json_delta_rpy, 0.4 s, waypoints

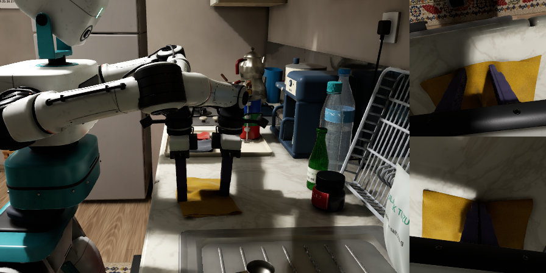R 492 -54 14, -7 0 -100, -1 -100 0, 2. L 379 -58 15, 3 1 -100, 1 100 1, 46. Base. Camera 389 -973 446, 5 96 -29, 100 -5 0

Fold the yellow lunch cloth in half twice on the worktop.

{"right": {"position": {"x": -0.1, "y": -0.2, "z": -4.0}, "rotation": {"roll": 0.0, "pitch": 0.3, "yaw": 0.0}, "grip": 0.03}, "left": {"position": {"x": 0.2, "y": 1.0, "z": -4.5}, "rotation": {"roll": 0.2, "pitch": 0.1, "yaw": 0.0}, "grip": 0.31}, "base": {"forward": 0.1, "left": -0.1, "turn_left": 0.0}}
